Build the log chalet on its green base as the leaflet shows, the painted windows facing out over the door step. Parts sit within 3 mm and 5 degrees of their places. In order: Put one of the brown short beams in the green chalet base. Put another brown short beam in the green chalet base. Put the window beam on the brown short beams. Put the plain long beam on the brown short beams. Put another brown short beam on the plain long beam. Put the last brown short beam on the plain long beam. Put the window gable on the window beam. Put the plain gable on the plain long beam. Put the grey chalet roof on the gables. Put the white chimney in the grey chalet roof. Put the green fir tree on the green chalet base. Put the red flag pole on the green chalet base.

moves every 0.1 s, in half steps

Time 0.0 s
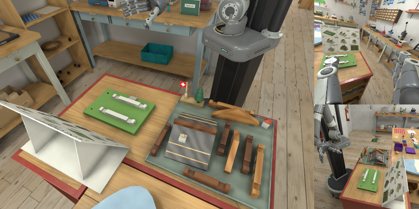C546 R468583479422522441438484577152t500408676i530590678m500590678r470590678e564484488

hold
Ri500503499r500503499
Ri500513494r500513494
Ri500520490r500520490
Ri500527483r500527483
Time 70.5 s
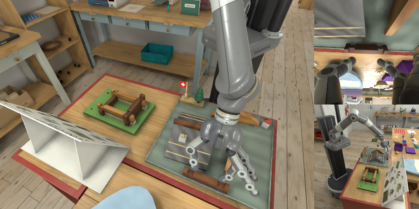C546 R531640309481590461590500456056t500459676i530624657m500539678r470625657e541517414

R486494514509518495500t500512500m500488500
R482494519511522492500t500512500m500488500
R481494521513526490500t500503499i500500501m500497499
R483494525513530490500t500501500m500499500
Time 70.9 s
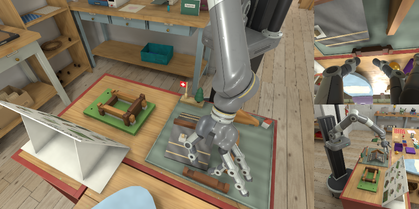C546 R528639313481594472580499440035t500469676i530625656m500528678r470625657e539518414

R487492522512530488500t500501500m500499500
R491492522514530488500t500506499i500497503m500491498r500499501
R491494522514530486500t500501500i500499501m500499500
R494494517512530486500t500501500i500500499m500499500r500500499
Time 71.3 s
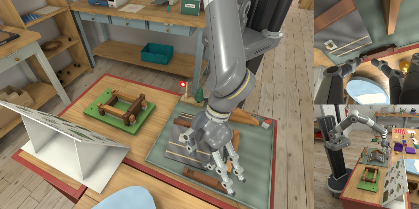C546 R526638319486598486564498423029t500472675i530624658m500524677r470624658e538519414

R496494515510530486500t500505499i500499500m500494499r500499501
R500496514510530484500t500499500i500501499m500501500r500501499
R500496512508530483500t500504499i500503498m500495499r500502498
R501496510508530483500t500499501i500505495m500502501r500503497
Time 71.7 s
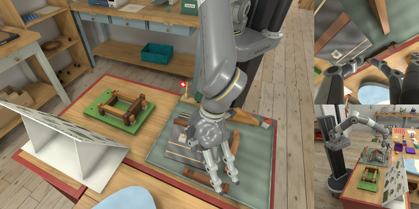C546 R526637322495600494544497410025t500474675i530622660m500522677r470622660e536522413

R503496508508530483500t500504499i500502498m500494499r500501499
R505498503506530483500t500508498i500495504m500488497r500498502
R506498499506530483500t500500501i500502499m500502501r500505496
R508498497503530481500t500498501r500505496
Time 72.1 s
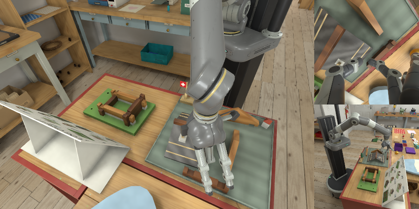C546 R527636322507600499522497403017t500477675i530622659m500518677r470622660e533525412

R507500493501530482500
R505500491501530482500
R504500487501530482500
R506502483499530482500
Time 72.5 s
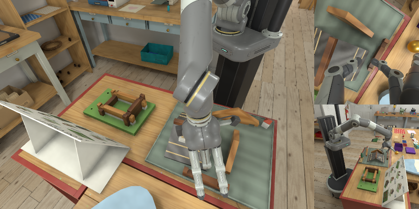C546 R529636320520598496498497400025t500475676i530624657m500523678r470625657e530529412

R505504481497530482500
R503504479495530482500
R501508476495530482500
R498510472493530483500
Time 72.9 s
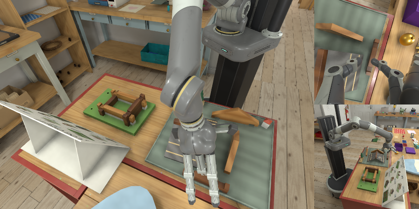C546 R530637314531594488475496403025t500475676i530624657m500523678r470625657e526533412

R498514472493526483500
R497518476494524487500e473528506
R497524480495518491500e477526505
R498526486495512493500e486520502
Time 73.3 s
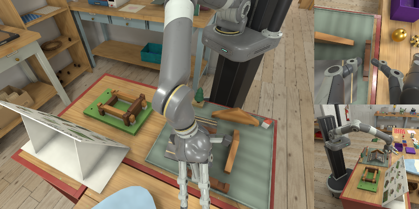C546 R530642309537590479460495409025t500475676i530624657m500523678r470625657e521539412

R497520492
R498508498498502498500
hold
hold
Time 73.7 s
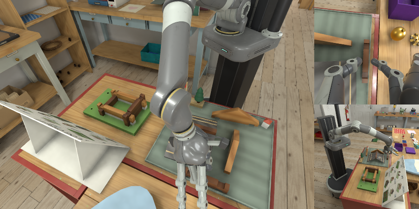C546 R529643308538590477458495409025t500475676i530624657m500523678r470625657e520541412

R502500500
hold
hold
R502510502
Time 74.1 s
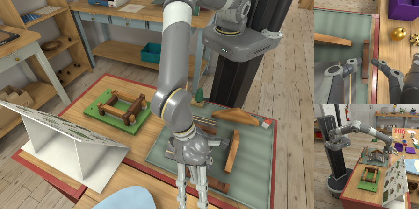C546 R529644308538590477458495409025t500475676i530624657m500523678r470625657e520541412

R502522500
R502530500
R500530500
R500524500
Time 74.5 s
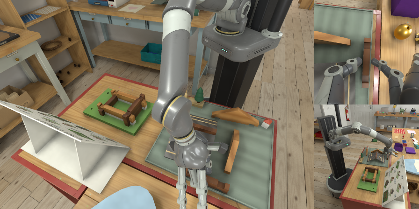C546 R530650308538590477458495409025t500475676i530624657m500523678r470625657e520544411

R500516500
R500508500
hold
hold
Rt500503500m500496500
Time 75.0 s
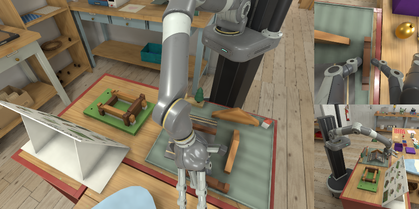C546 R530652308538590477458495409025t500475676i530624657m500523678r470625657e519545411

Rt500504500m500495500
Rt500504500m500495500
Rt500504500m500495500
Rt500499500m500499500
Rt500503499i500498501m500493498r500498502
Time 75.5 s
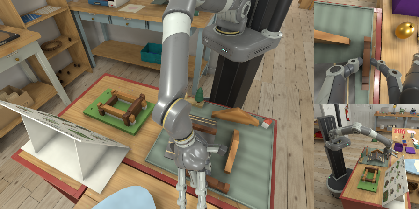C546 R530652308538590477458495409018t500478676i530624657m500519679r470625657e519545411

Rt500508497i500494505m500487494r500493506
Rt500512496i500493506m500483493
Ri500492506r500493506
Ri500492506r500492506
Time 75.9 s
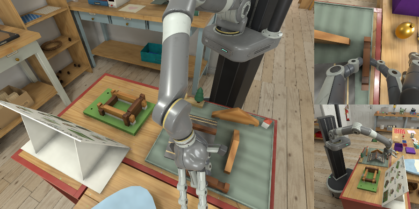C546 R530652308538590477458495409014t500479675i530616664m500517677r470618663e520545411

Ri500492506m500484494r500492506
Ri500492505r500492506
Ri500492505r500492505
R498496500i500492505r500495503
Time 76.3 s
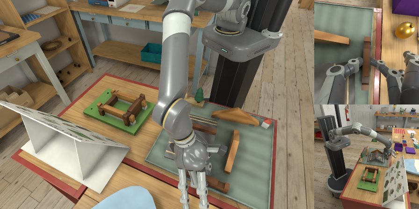C546 R530652308538590477458495409014t500479675i530606671m500517678r470607671e520545411

R498482502i500492505
R497464505500504500500i500492504r500496502
R482450517500512500500
R464444531500520500500r500495503
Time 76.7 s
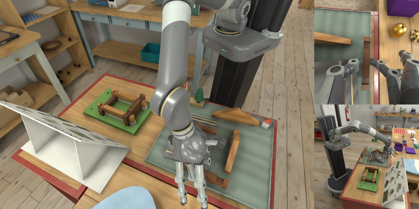C546 R527643310536590475452495412014t500479675i530597675m500517678r470603673e520539414

R446448546500528500500i500497501r500496502
R435456556500534500500
R430466561500536500500
R428472563500536498500r500498501
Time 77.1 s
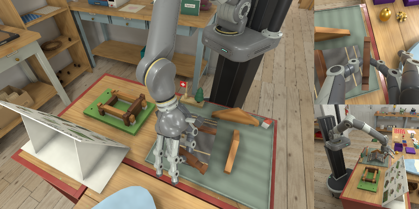C546 R513634323528590466431494428014t500479675i530595676m500517678r470599675e518526427

R426476563502536498500
R427478565502536500500
R425482567502536500500
R425484569500538500500e500468555
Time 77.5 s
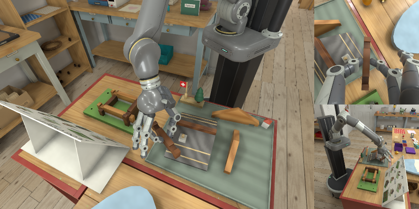C546 R496630337518590460414495450014t500479675i530595676m500517678r470598675e518516440

R423488570500538500500
R423488570500536500500
R423490572502536500500
R424492574502536500500
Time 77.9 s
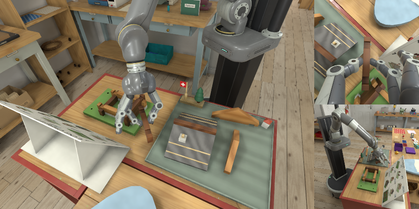C546 R479628353506590456403495476014t500479675i530595676m500517678r470598675e519510450

R424492574500536500500
R424494576500536500500
R424498578500534500500
R426500577500534500500
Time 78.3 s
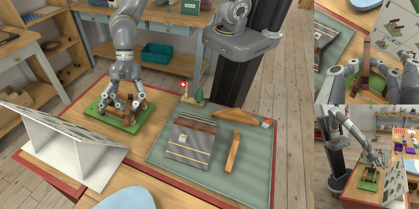C546 R462627369495590456400496503014t500479675i530595676m500517678r470598675e520507458

R428500577502536502500
R431502579502534502500
R431506579500534500500
R431510579500534500500
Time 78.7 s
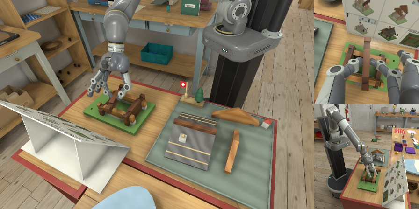C546 R446628387483590459405496530014t500479675i530595676m500517678r470598675e520506462

R438516572500530502500
R450520560500524502500
R466524543500518500500
R480524527500510500500
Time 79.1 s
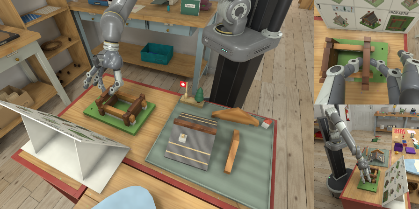C546 R436633399477590462411496545014t500479675i530595676m500517678r470598675e518507464

R492516511502504502500
hold
hold
R500500500
hold
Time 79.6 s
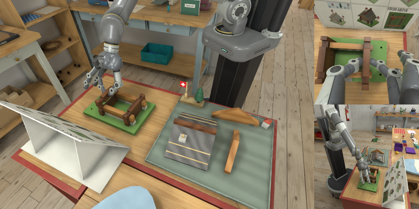C546 R435634400476590463411495546014t500479675i530595676m500517678r470598675e517508464

hold
hold
R500498500498500500500
hold
hold
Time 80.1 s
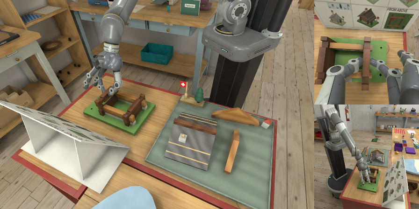C546 R435634400476590463411495546014t500479675i530595676m500517678r470598675e517508465

hold
R500506500
R500510500502502498500
R498512500
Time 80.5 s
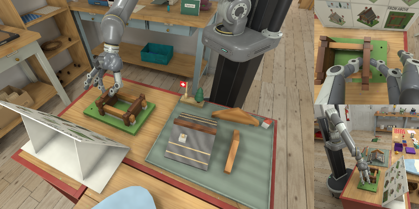C546 R435635400476590463411495546014t500479675i530595676m500517678r470598675e516509464

R500512498500500500500
R500512500
R500510502
R500510500
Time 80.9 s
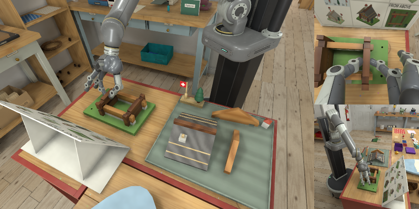C546 R435638400476590463411495546014t500479675i530595676m500517678r470598675e515510464

R502510500
R500512500
R500512500
hold
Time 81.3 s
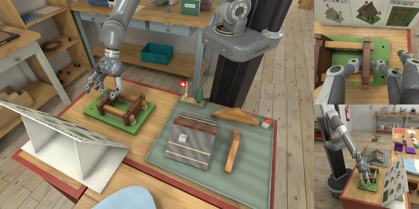C546 R435640399476590463411495546014t500479675i530595676m500517678r470598675e514512464

hold
Rt500508497m500488496r500499500
Rt500503499m500496499
Rt500499500m500501500r500501500
Rt500498500m500502500r500501500
Rt500497500m500503500
Rt500496500m500504500
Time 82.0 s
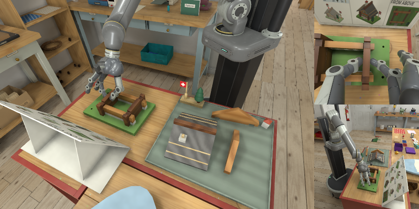C546 R435640399476590463411495546019t500477676i530595676m500520678r470598675e514512464

Rt500494500i500514493m500506500r500513492
Rt500497500i500520489r500519488
Rt500498500i500522486r500520487
Ri500515489r500514489
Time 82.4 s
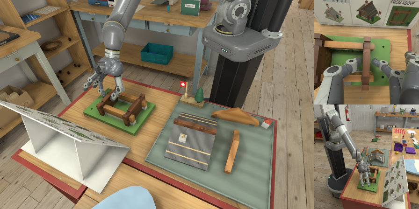C546 R435640399476590463411495546029t500473676i530613666m500525678r470615665e514512463

Ri500510492r500508493
Ri500506495r500505495
Ri500504497
Rr500502498
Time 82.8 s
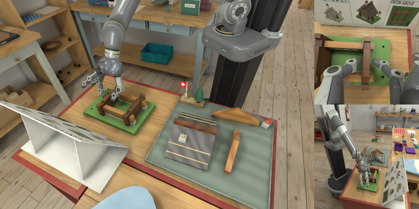C546 R435640399476590463411495546030t500472676i530624658m500526678r470623658e514512463

Ri500501499
R500498500
R502484500
R505466495i500503497
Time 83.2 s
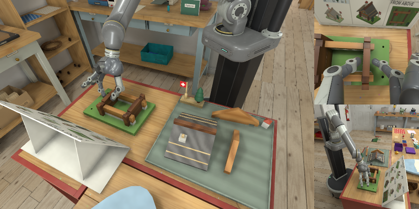C546 R435639399476590463411495546030t500472676i530622660m500526678r470624657e514511464

R519454479502500500500e529474488
R535452461506500499500e540470470
R552460440508500499500
R564468426510500499500
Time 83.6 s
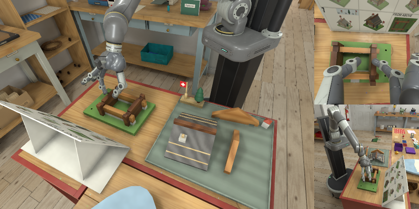C546 R442629391476591466411494546030t500472676i530622659m500526678r470624657e523505458

R569476421510500501500
R572482423510500501500
R576486424510500499500
R578488426512500498500
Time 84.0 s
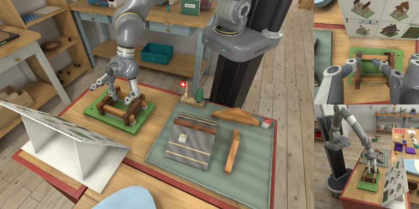C546 R458625375477593473411491546030t500472676i530622659m500526678r470624657e535501444

R581490430512500498500
R583492433510500501500
R586496437510500501500
R590498440510500499500
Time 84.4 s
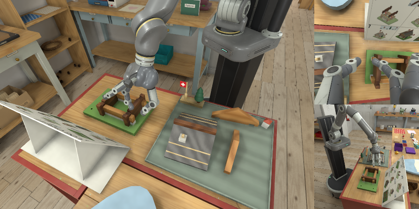C546 R476624360477595480412488545030t500472676i530622659m500526678r470624657e546500433

R591500446510500499500
R594500452510500501500
R597502456510500501500
R599504459510500499500
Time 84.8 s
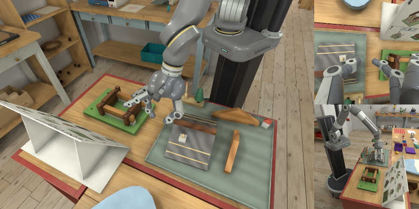C546 R497624349477596487412485544030t500472676i530622659m500526678r470624657e557500425

R600506465510500499500
R601506469510500499500
R603508473510500499500e537506478
R603510475510500499500e537508478
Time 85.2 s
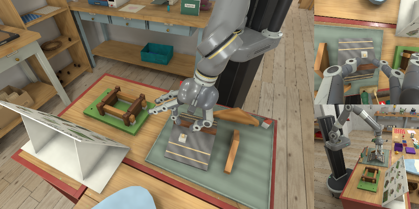C546 R520625342478597494412482543030t500472676i530622659m500526678r470624657e567501420

R602512479510502501500e539510478
R604514481510502501500e541512478
R605516483508500499500e541514476
R601520485508500499500
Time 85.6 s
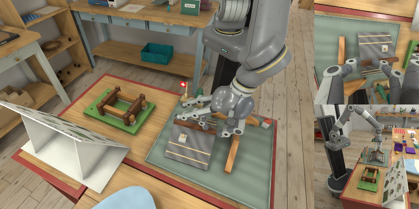C546 R542628338478597501412479543030t500472676i530622659m500526678r470624657e576503416

R591524489508500499500
R577526491506500499500
R553528492504500499500
R532526495
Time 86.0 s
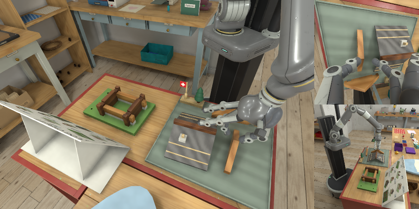C546 R559634336478597506412477542030t500472676i530622659m500526678r470624657e583507410

R512518498502500498500
R502506502
hold
hold
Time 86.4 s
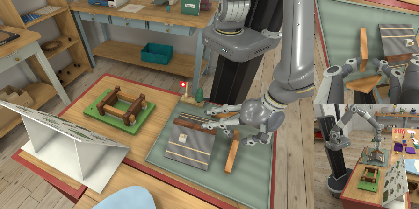C546 R561636336478597507412478542030t500472676i530622659m500526678r470624657e584509409

hold
R500518500
R502534500
R502538500
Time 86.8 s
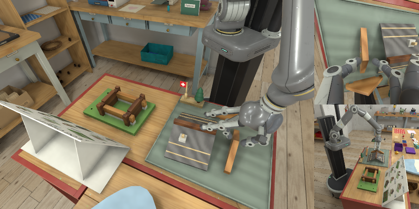C546 R561640336479597507412478542030t500472676i530622659m500526678r470624657e584510407

R500528500
R500514500
hold
R500500500
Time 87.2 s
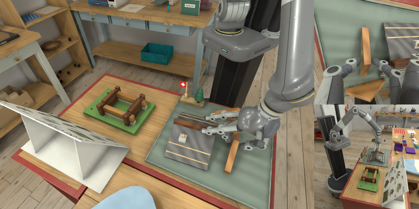C546 R561644335479597507412478542030t500472676i530622659m500526678r470624657e584512406

hold
Rt500504500i500503497m500495500
Rt500511500m500489500
Rt500503499i500502498m500494498r500499501
Rt500502500i500503497m500497500r500501500
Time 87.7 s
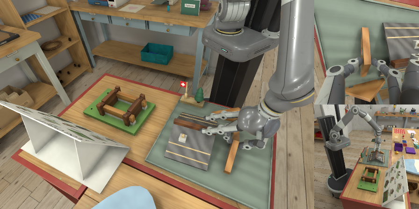C546 R561644335479597507412478542018t500478676i530621660m500519678r470624657e584512406

Rt500503499i500503497m500495498r500500501
Rt500509497i500500499m500488496r500495505
Rt500513495i500496503m500481492r500493506
Rt500513495i500494505m500480492r500492507
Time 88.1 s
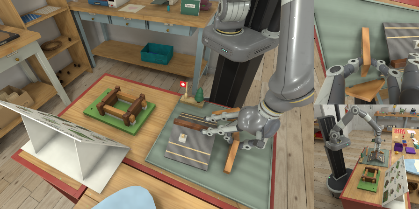C546 R561644335479597507412478542015t500479675i530617664m500517677r470621660e584512406

Ri500495504m500481493r500492506
Ri500496503m500482493r500492506
Ri500496502r500492506
Ri500497502r500492505
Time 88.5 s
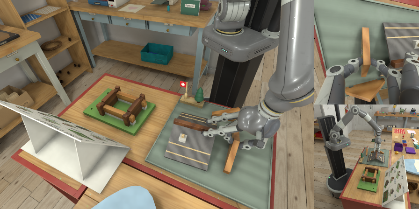C546 R561644335479597507412478542015t500479675i530610669m500517677r470612668e584512406

Rt500513495i500498501
R500496502i500495503r500497502
R500482502i500495503r500495503
R500464500i500495503
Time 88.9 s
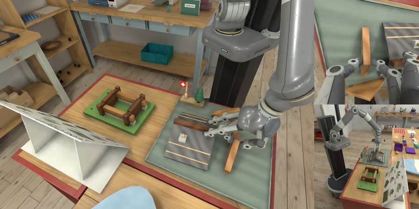C546 R561642336479597507412478542014t500479675i530605672m500517677r470605672e584511406

R498442500i500496502r500498501
R492426503500498500500r500499500
R474416514500490500500
R453418527500482500500i500497501r500498501
